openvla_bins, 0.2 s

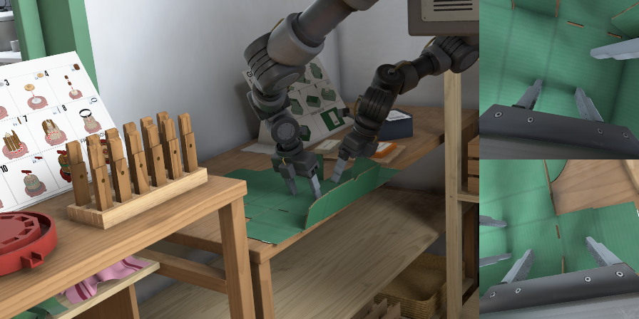R 283 32 1769, -26 81 53, 64 -26 72, 100. L 167 83 1715, 32 80 51, 75 12 -65, 64. Base. Camera 1331, -10 -95 -28

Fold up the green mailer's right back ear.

130 137 130 132 132 130 231 128 128 128 128 128 128 149 128 128 128
